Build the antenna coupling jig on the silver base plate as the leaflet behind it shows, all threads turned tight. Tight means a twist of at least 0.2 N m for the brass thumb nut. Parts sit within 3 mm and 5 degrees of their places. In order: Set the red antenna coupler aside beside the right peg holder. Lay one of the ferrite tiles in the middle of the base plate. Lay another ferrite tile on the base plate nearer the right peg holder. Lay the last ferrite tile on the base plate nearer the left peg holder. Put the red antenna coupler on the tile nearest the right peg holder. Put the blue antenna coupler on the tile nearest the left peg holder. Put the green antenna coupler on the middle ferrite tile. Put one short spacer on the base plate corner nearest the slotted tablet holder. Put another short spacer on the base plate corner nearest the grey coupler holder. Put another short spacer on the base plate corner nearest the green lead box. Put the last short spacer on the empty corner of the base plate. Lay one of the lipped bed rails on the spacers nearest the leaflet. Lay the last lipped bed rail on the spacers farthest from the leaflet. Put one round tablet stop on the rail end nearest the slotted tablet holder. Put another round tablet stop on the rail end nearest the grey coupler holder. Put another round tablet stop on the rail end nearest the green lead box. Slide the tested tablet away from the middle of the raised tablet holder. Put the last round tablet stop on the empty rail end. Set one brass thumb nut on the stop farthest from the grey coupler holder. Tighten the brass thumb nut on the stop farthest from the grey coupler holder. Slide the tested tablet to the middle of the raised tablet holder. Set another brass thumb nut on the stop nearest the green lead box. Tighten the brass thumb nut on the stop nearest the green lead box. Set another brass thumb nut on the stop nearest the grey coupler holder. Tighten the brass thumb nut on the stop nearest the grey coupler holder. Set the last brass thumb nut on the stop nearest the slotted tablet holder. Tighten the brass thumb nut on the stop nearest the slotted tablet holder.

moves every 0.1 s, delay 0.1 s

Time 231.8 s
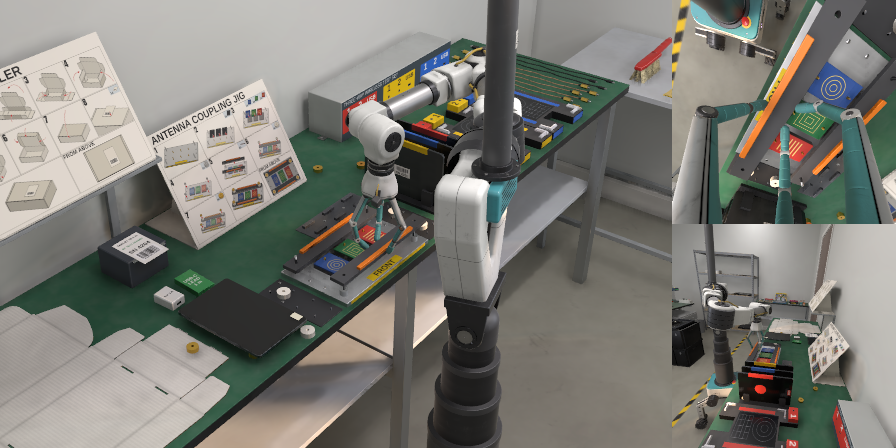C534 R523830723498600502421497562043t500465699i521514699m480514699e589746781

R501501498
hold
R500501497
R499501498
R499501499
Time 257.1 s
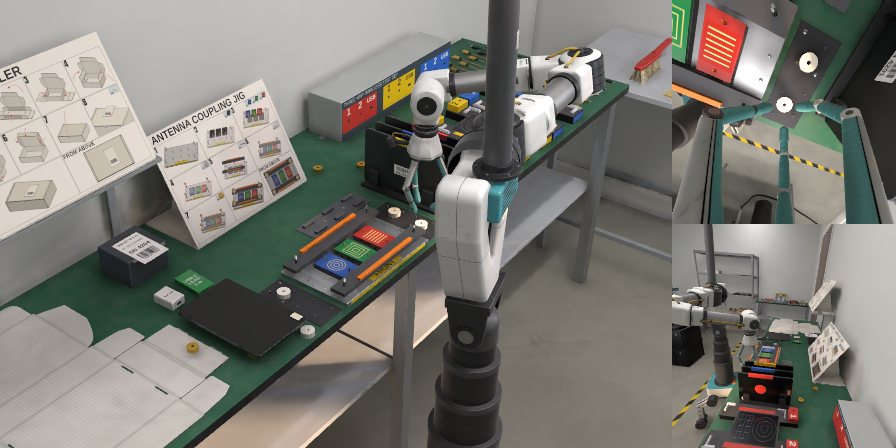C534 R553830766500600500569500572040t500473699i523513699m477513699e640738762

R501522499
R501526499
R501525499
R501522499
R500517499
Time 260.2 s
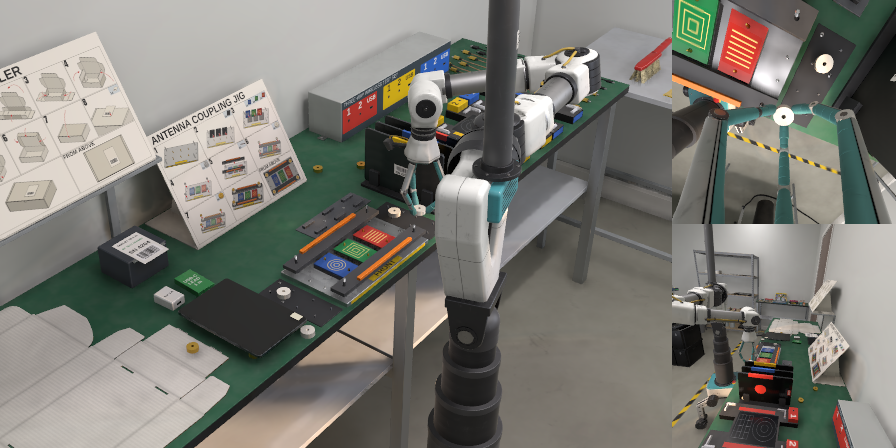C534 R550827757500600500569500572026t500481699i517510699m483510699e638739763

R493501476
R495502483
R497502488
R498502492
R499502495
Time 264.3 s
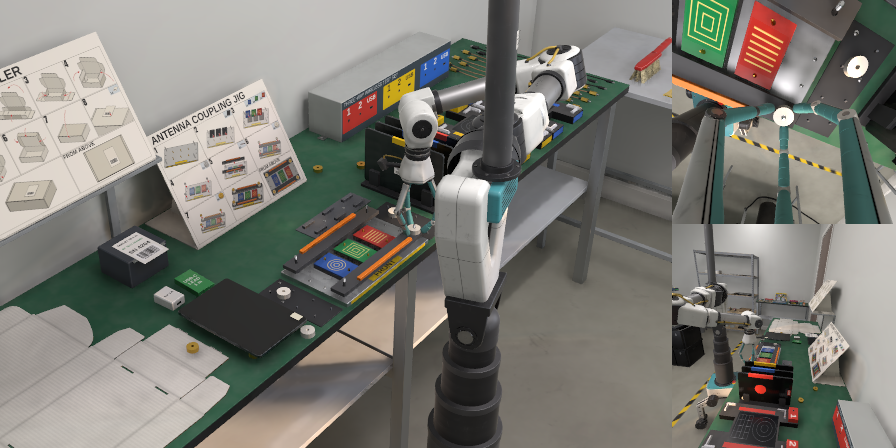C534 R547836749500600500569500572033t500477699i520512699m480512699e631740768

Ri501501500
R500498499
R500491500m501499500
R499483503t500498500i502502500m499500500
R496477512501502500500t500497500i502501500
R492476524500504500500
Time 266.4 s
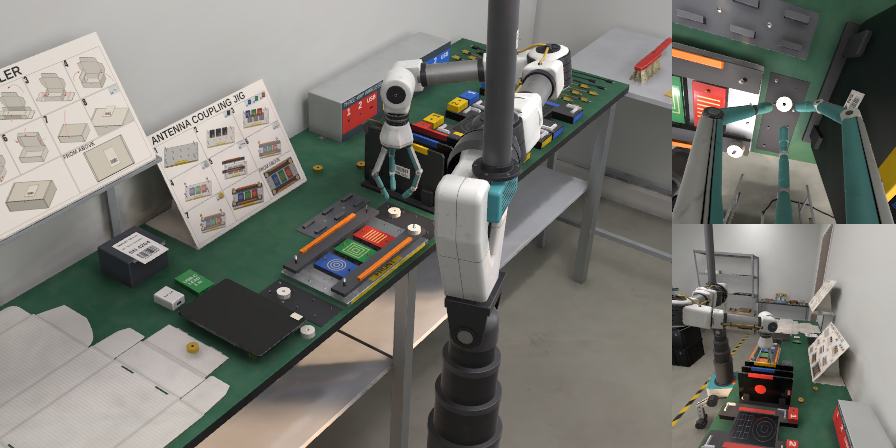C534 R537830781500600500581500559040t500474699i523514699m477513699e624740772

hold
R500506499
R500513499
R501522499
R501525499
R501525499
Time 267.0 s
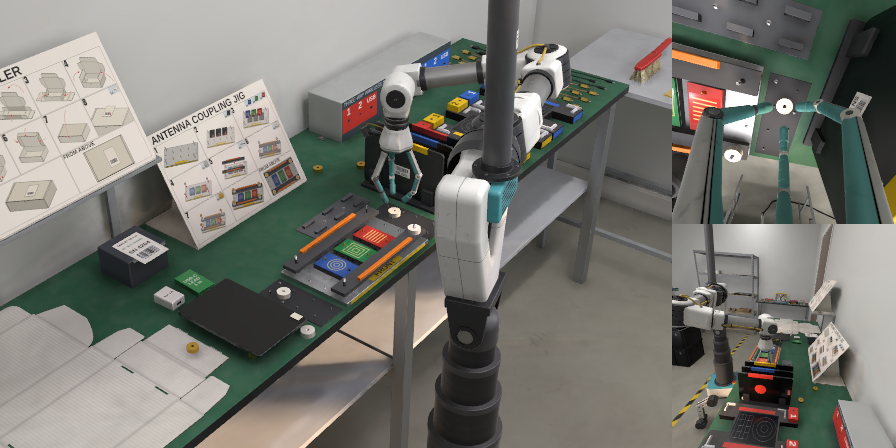C534 R537835781500600500581500559040t500474699i523514699m477513699e623741773

R501522499
R501517499501500501500
R500512499
R500507498
hold
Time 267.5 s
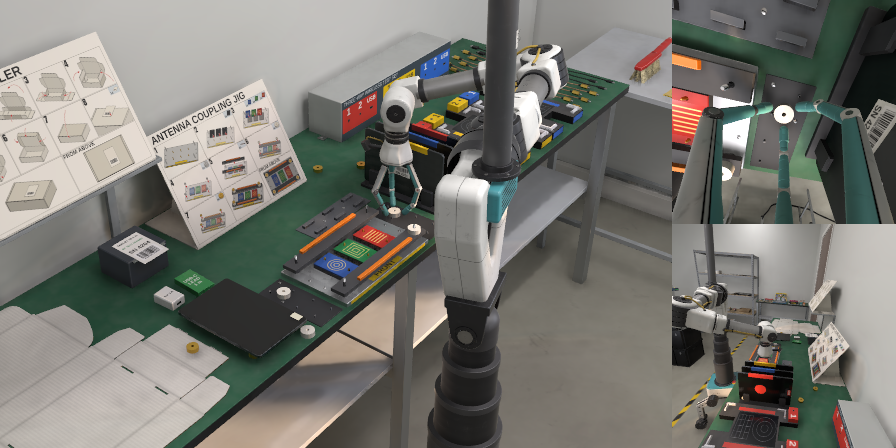C534 R537843781500600500581500559040t500474699i523514699m477513699e621741773

hold
Rt500502500i498499500m502499500
Rt500505500i496497500m504498500
Rm504498500
Rt500504500i496497500m504498500
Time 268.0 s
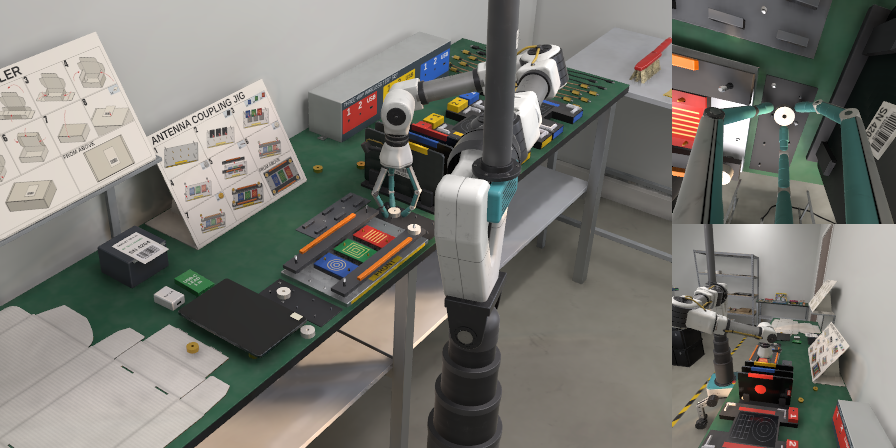C534 R537844781500600501581500559033t500477699i520512699m480512699e621741773

Rt500504500i496498500m504498500
Rt500504500i496498500m504498500
Rt500501500i499500500m501499500
Rt500504499i494496498m507496498
R501499499t500506498i491495497m510494497
hold
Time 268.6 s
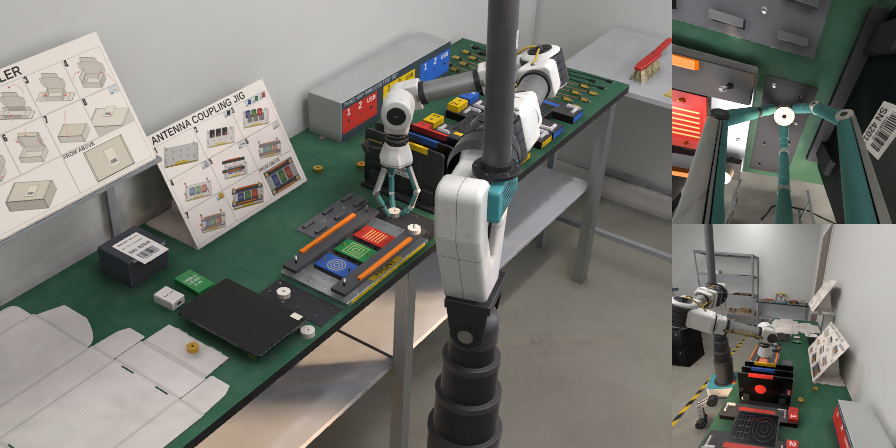C534 R537844781500600501581500559027t500481700i518510700m483510700e621741773

Rm509495497
hold
hold
R500491499i491496497
R500482498
R497469497e507500498
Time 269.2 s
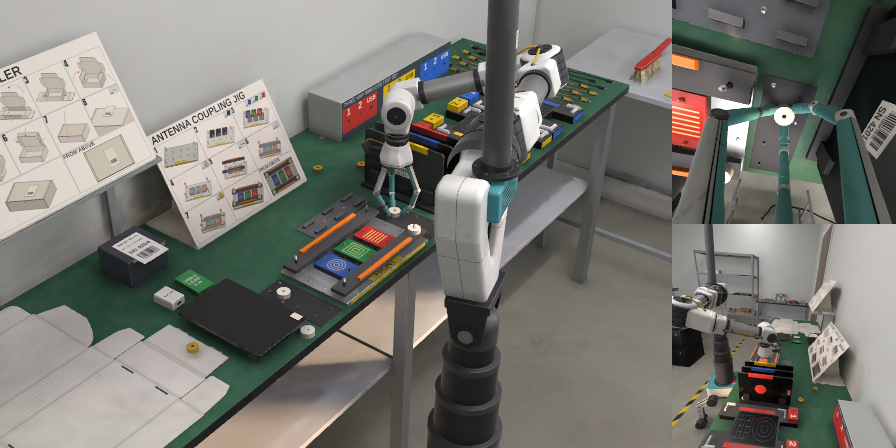C534 R537843781500600501581500559026t500481699i517509699m483510700e621741773

R493460495e504500499
R482457489e492502504
R471461482
R464474477
R464487478
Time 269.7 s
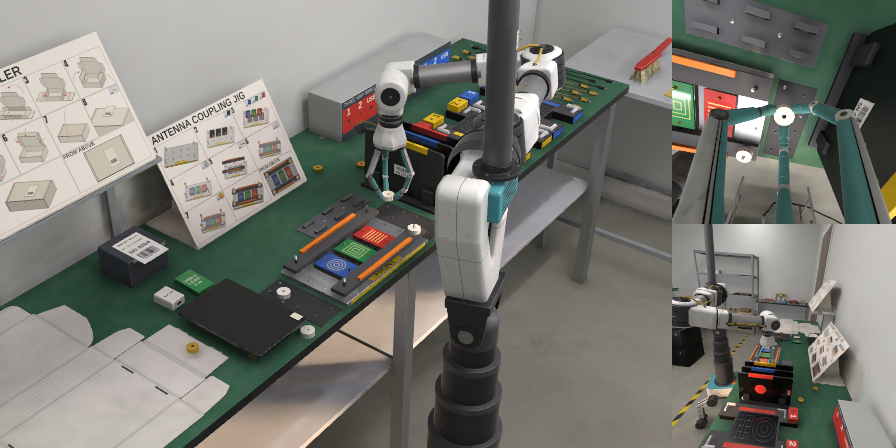C534 R531828778499600501581500559026t500481699i517509699m483510700e620741774

R471496482
R478500486
R485502490499500500500
R491503493
R495503496
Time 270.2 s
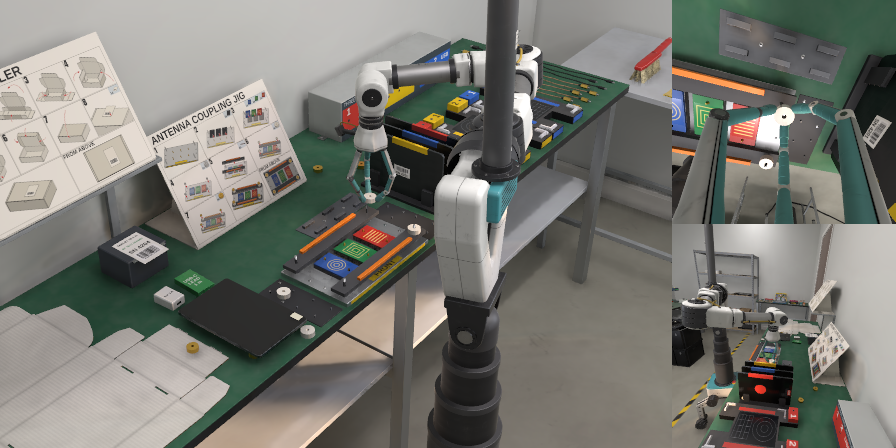C534 R520827772500600500581500559026t500481699i517509699m483510700e609743778

R498502497
hold
R500500498
hold
hold
hold
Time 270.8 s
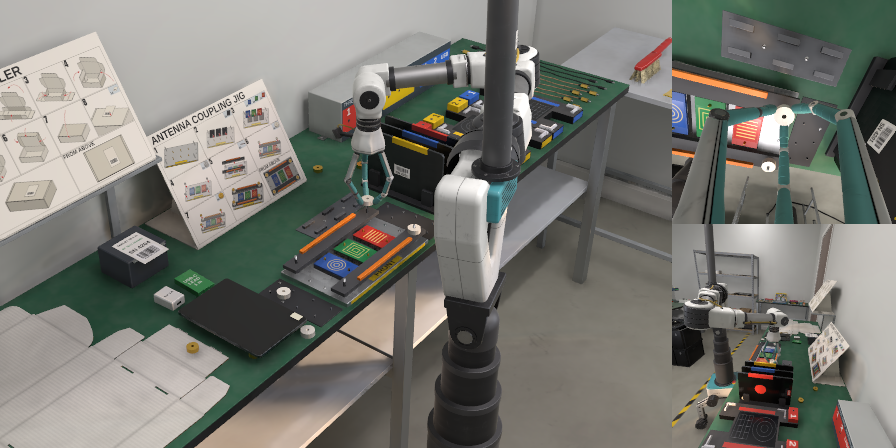C534 R519828771500600500581500559026t500481699i517509699m483510700e607744778

hold
R500500499
R499502498
R499504498
R500505498
R501505499
R501505499
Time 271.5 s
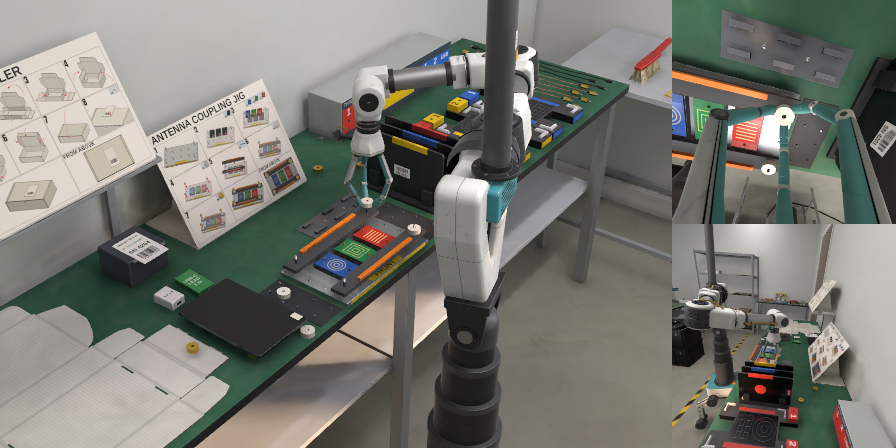C534 R519830771500600500581500559026t500481699i517509699m483510700e607744778

R500505499
R500505499
R500505499
R501505499
R501505498
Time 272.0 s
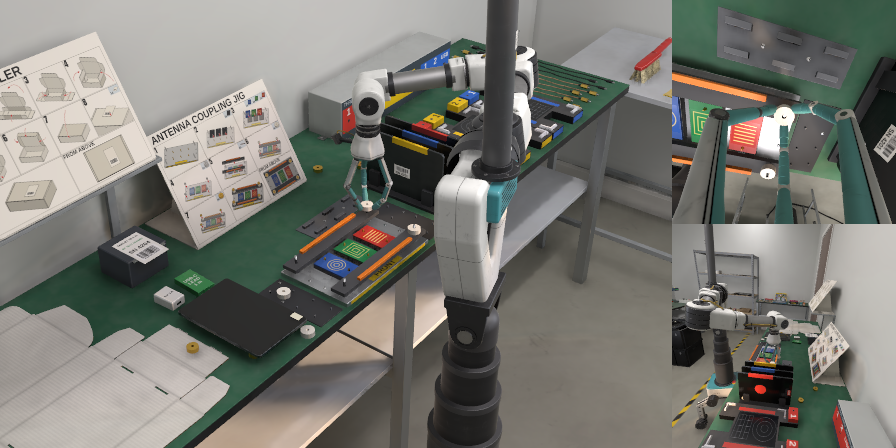C534 R519832771500600500581500559026t500481699i517509699m483510700e606744779

R501505498501500500500i491497497
R500505498
R500505499
hold
hold
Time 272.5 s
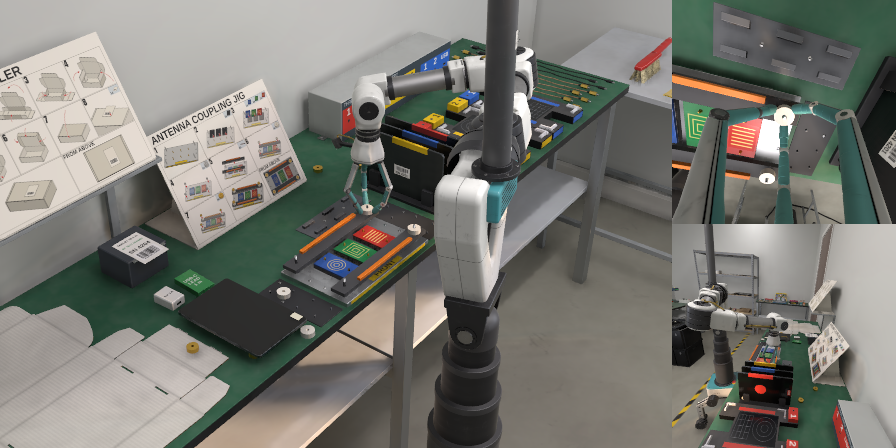C534 R519835771500600500581500559026t500481699i517510699m483510700e606745779

hold
hold
Rt500503499i496498499m505497498
Rt500499500i500500501m500500501
Ri501501500m499500500
Rt500498500i501501500m499501500
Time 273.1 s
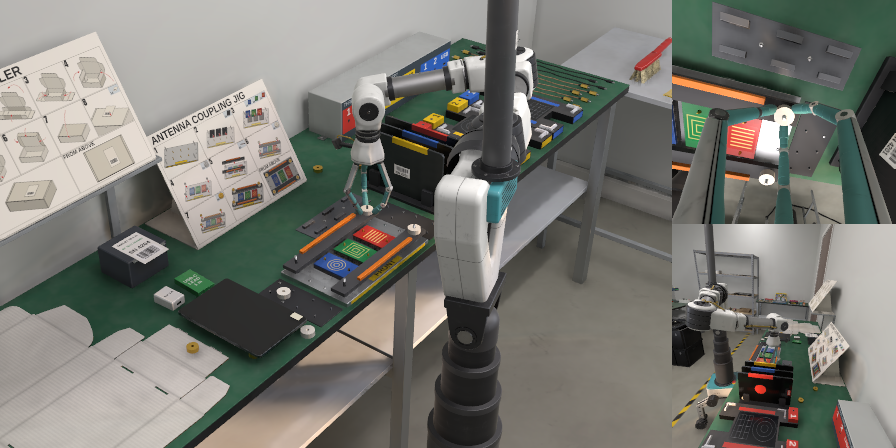C534 R519835771500600500581500559027t500480699i517510700m482510700e606745779

Rt500498500i502501499m498501499
Rt500497500i502501500m498501500
Rt500497500i502501500m497502500
Ri502501500
hold
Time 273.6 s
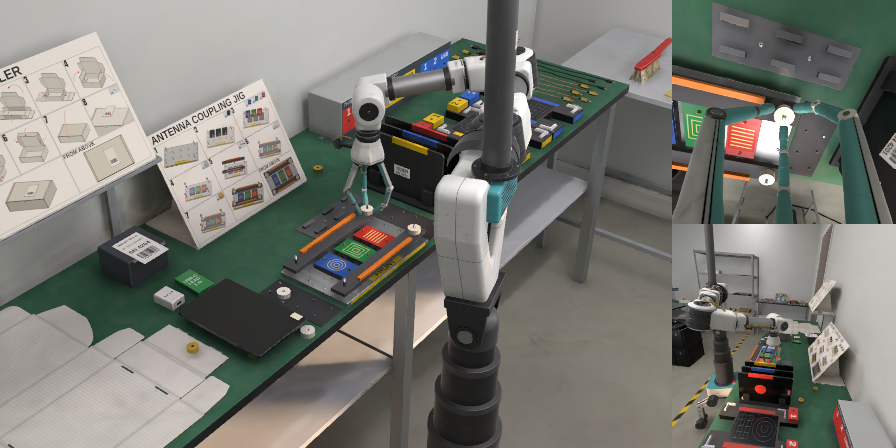C534 R519835771500600500581500559036t500476699i521512699m478513700e606745779

Rt500499500
R500494497t500497500i502501500m499501499
R498486494
R491480485m499501500
R482478472e481496505
R472481456
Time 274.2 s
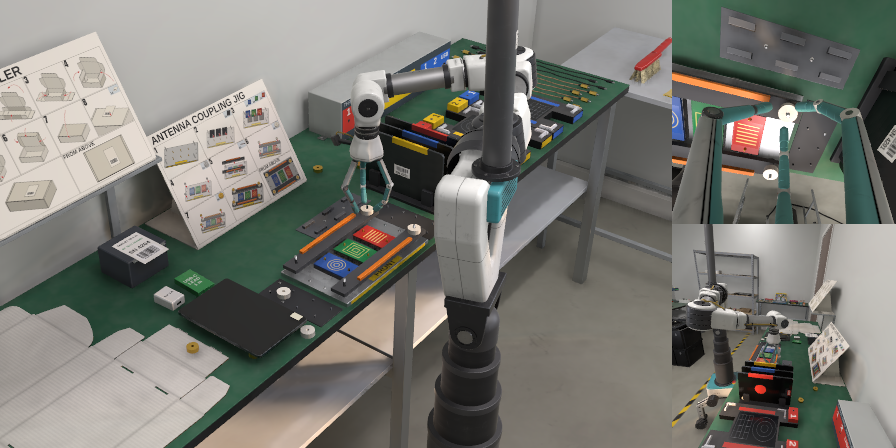C534 R517832769500600500581500559041t500473699i523513699m477514699e605744779

R464485443
R459490434
R455494429
R454496427
R453497426
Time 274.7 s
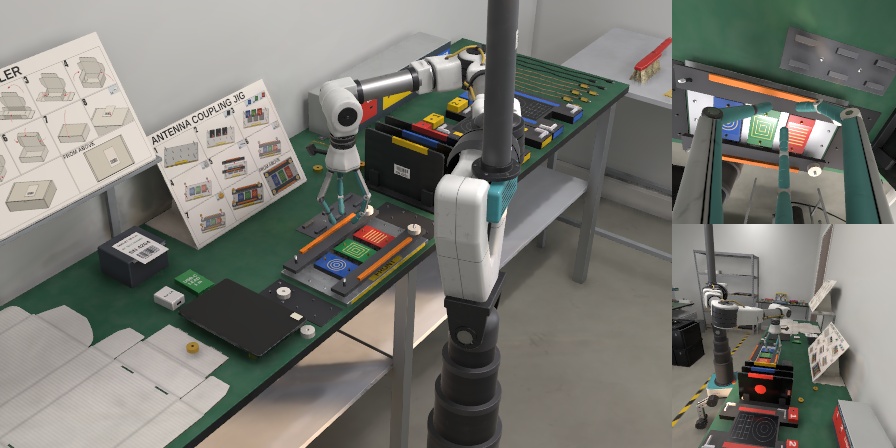C534 R502827746500600501581499559041t500473699i523513699m476514699e585745782

R454498426e420506487
R454499426e421505482
R456500429e423503476
R458500433
R463500441
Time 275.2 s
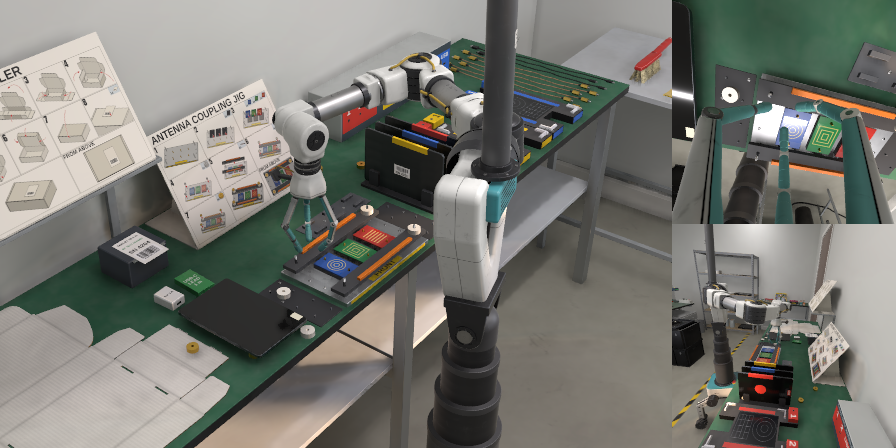C534 R482827717501600501581499559041t500473699i523513699m477514699e550747776

R469501450
R477502461
R483503471
R489503480
R492503486
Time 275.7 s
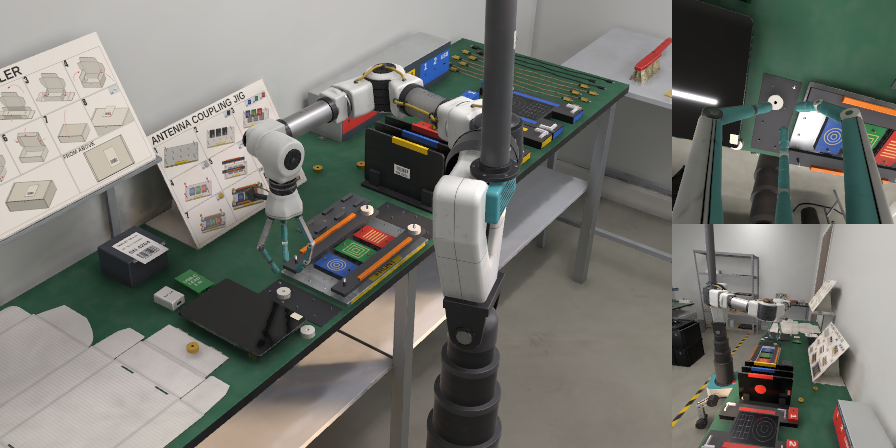C534 R471828699500600501581499559041t500473699i523513699m477514699e529749766

R496503491
R498503495
R499502497
R500501498
hold
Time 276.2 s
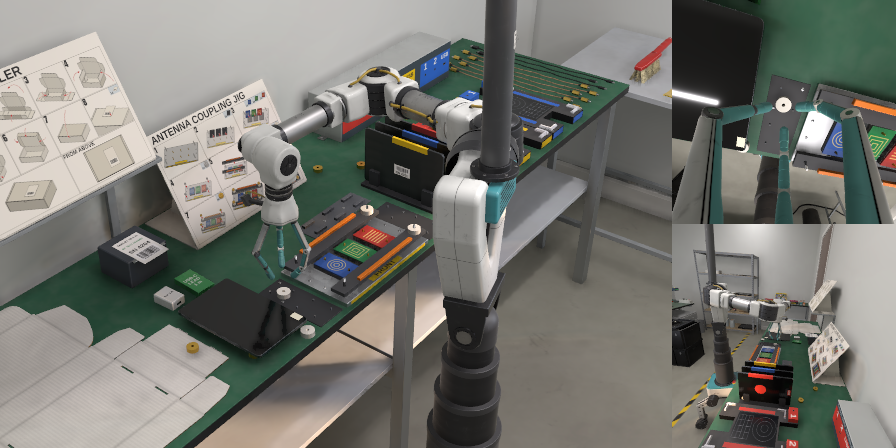C534 R469830696500600500581500559041t500473699i523513699m477514699e526750764

hold
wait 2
R501506499
R501514499
R502522498
R502526498
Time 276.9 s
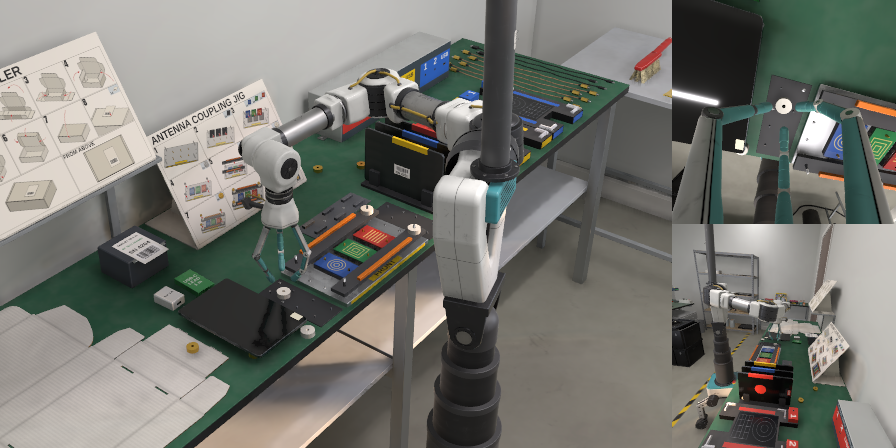C534 R469832696500600500581500559041t500473699i523513699m477514699e526751763

R502526498
R502523499
R501517499
R501512499
R500507498
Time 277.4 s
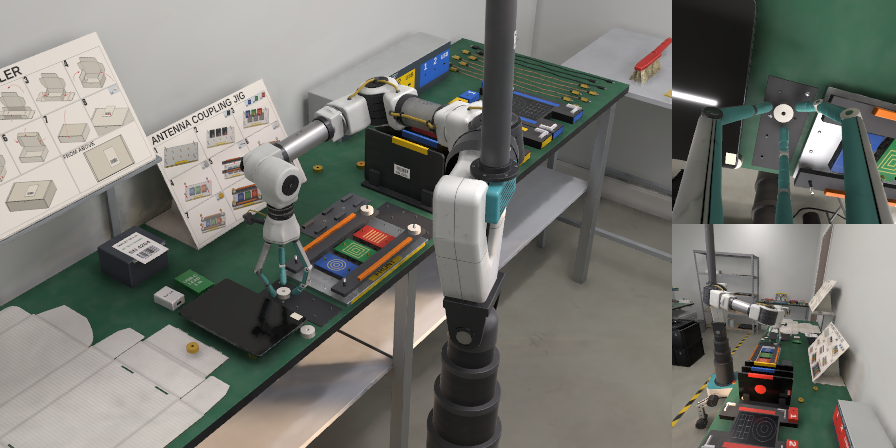C534 R469843696500600500581500559041t500473699i523513699m477514699e526757763

hold
hold
Rt500502500i498499500m502498500
R501499499t500504500i496498500m504497500
Rt500504500m504497500
Rt500504500i496498500m504498500
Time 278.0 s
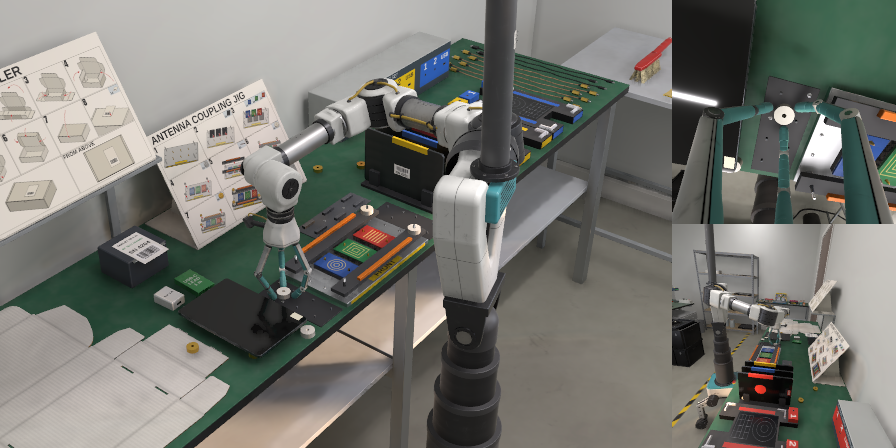C534 R469844696500600500581500559036t500475699i521512699m478512699e526757762

Rt500504500i496498500m504498500
Rt500504500i496498500m504498500
Rt500500501i500499500m501500500
Rt500503499i495497498m505497498
Rt500507498i491495497m509495497
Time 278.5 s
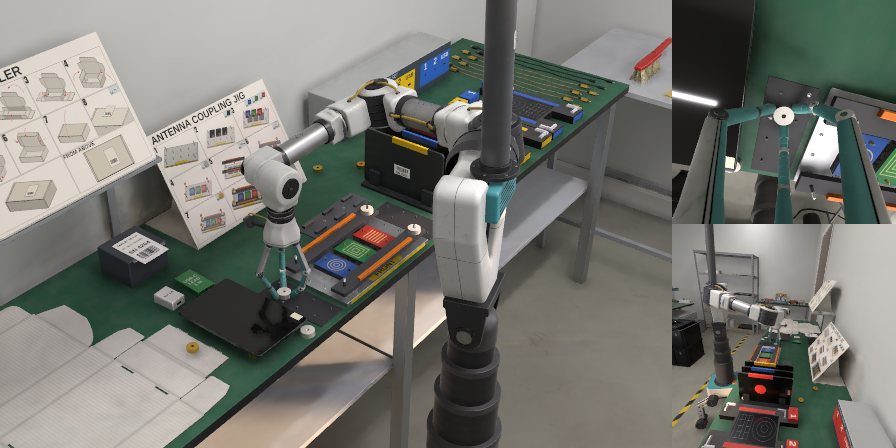C534 R469844696500600500581500559028t500479700i518510700m482510700e526757763

hold
Rt500506498
hold
hold
R500492499m509495497
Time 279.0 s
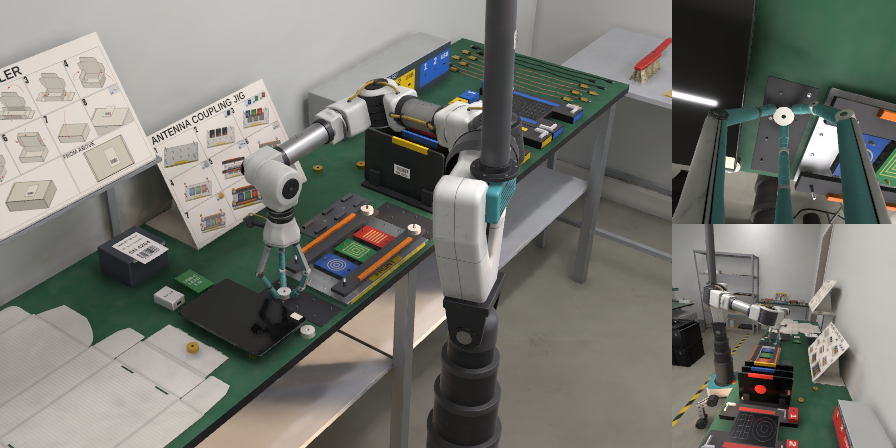C534 R469844696500600500581500559026t500480699i517510699m483510699e526757763

R501483500
R501469502
R503459507
R507457520
R511462533e530478522
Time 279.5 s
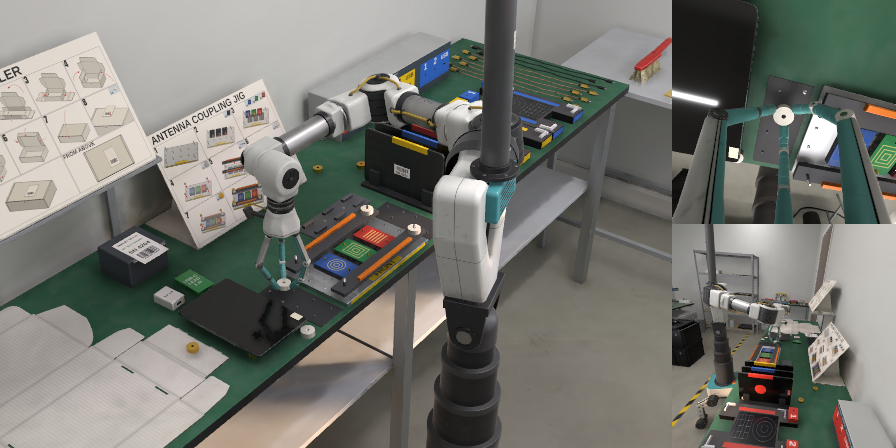C534 R469836697500600500581500559026t500480699i517510699m483510699e527754764

R514475541
R513487540
R511497533
R508500524
R506502516
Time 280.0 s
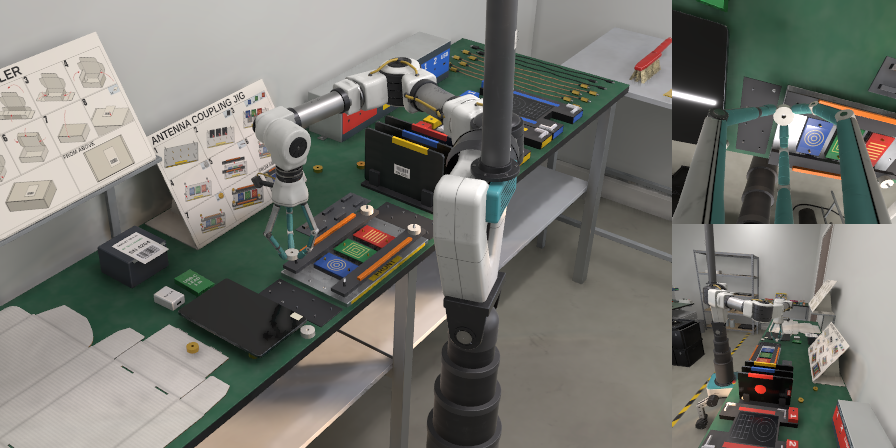C534 R474826712500600500581500559026t500480699i517510699m483510699e539748772

R504503509
R502503504
R501503502
Ri491497497m508494497
hold
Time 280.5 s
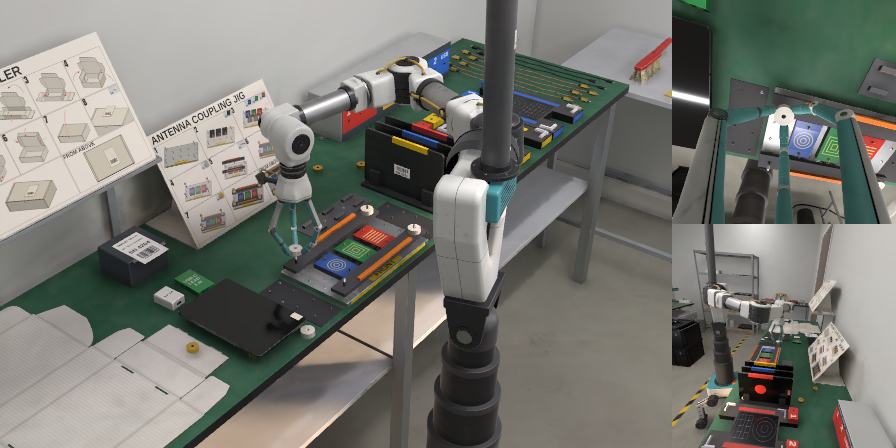C534 R476828717500600500581500559026t500480699i517510699m483510699e543748773

hold
hold
R500500498i493496498m509495497
R500503499
R500505499
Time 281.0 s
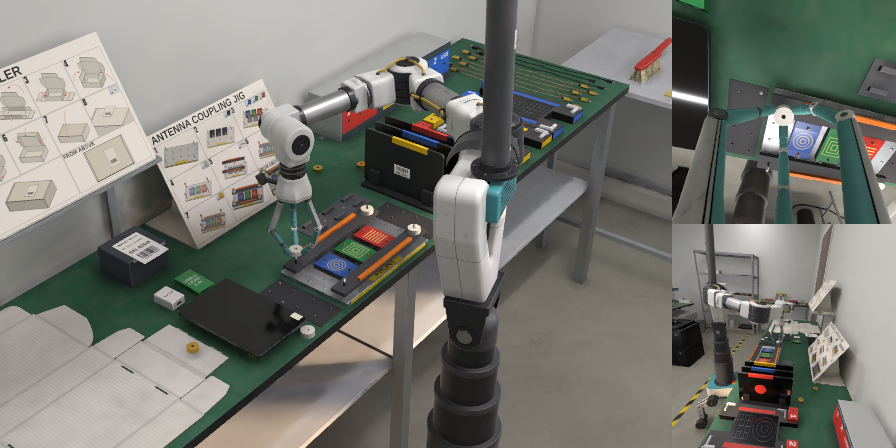C534 R476828717500600500581500559026t500480699i516510699m482509699e543748773

R500505499
R500505499
R500505499
R501505499
R501505499
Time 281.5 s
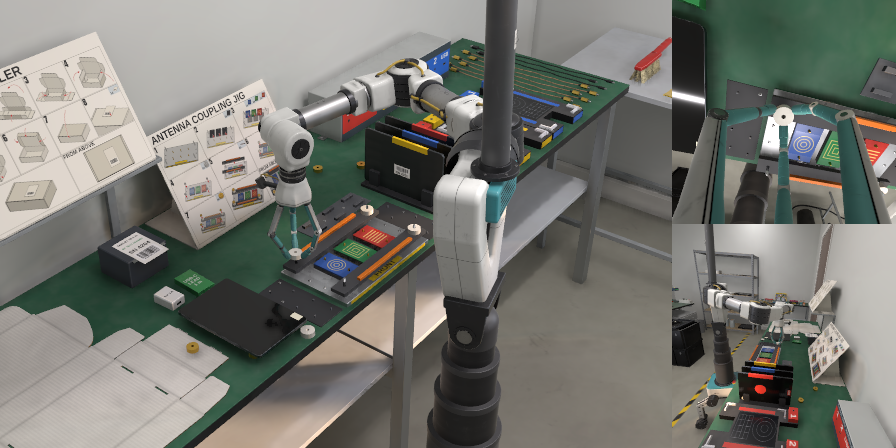C534 R475831717500600500581500559026t500480699i516510699m482509699e543750773

R501505499
R500505499
R500505499m510496497
R500506499
R500506499
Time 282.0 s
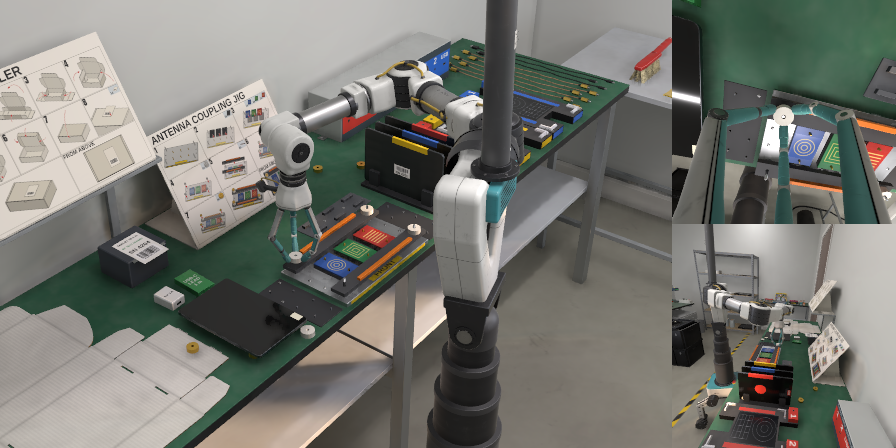C534 R476833717500600500581500559026t500480699i516510699m483510699e543751773

R501506499
R501505499
hold
hold
Rt500504499i493496498m508496498
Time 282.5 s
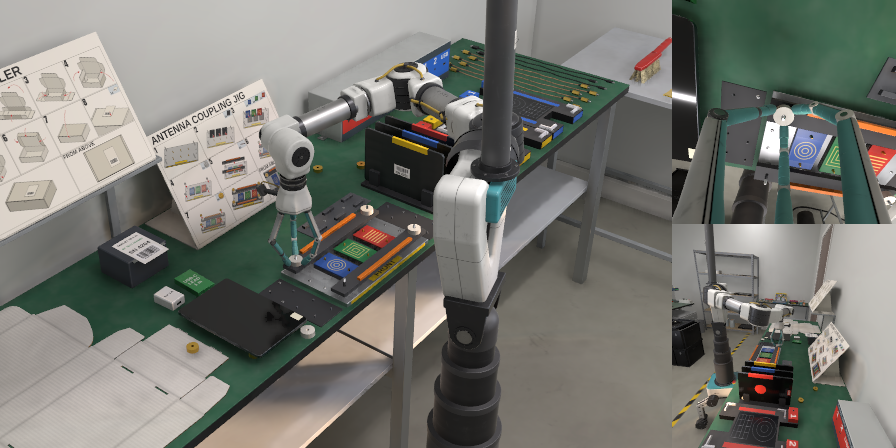C534 R476836717500600500581500559026t500480699i516510699m483510699e543752773

Rt500502499i497498499m504498499
Rt500499500i500501500m499500500
Ri501501500m499501500
Rt500499500i501501500m499501500
Rt500498500i502501500m498501500
Rt500497500i503502500m497502500
Ri503502500
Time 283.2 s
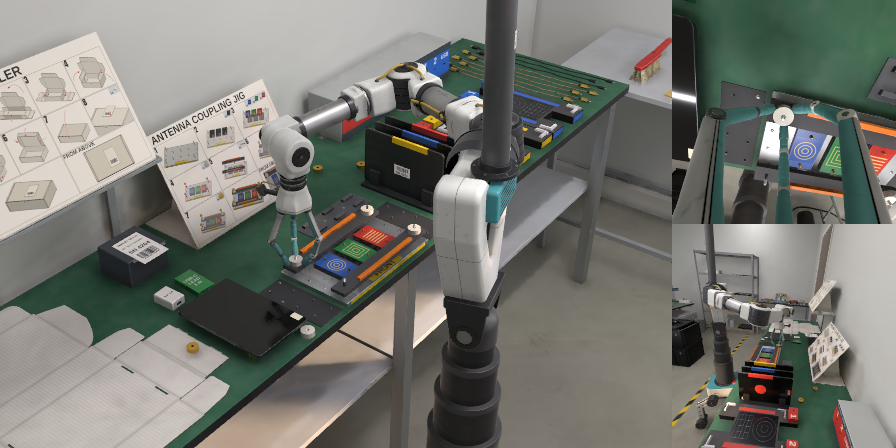C534 R476836717500600500581500559030t500478699i518511699m481511699e543752773

Rt500501500i502501500
R500494496t500501500
R500487492m501500500
R500483486500496500500m500500501
R501484479500491500500t500499500
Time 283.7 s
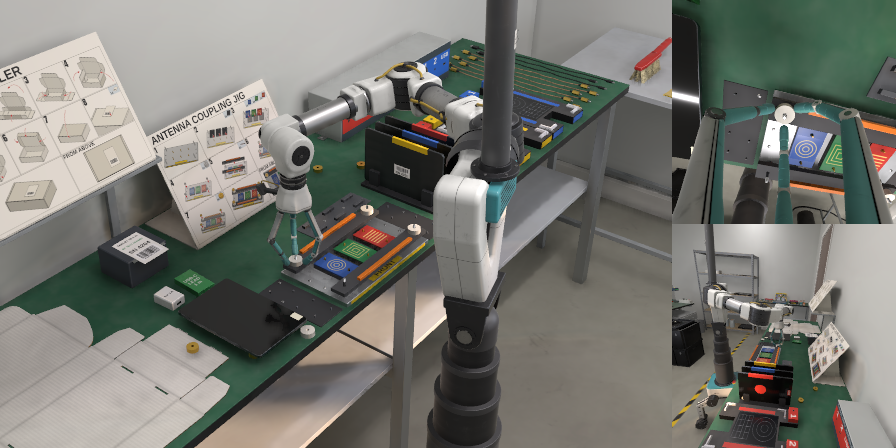C534 R475833715500600501581500559034t500477699i520512699m479512699e542751773

R501487469500481500500
R502489458500471500500i501500501e476494488
R502490446500460500500t500499501
R502492436500451500500i499499500
R502495429500446500500
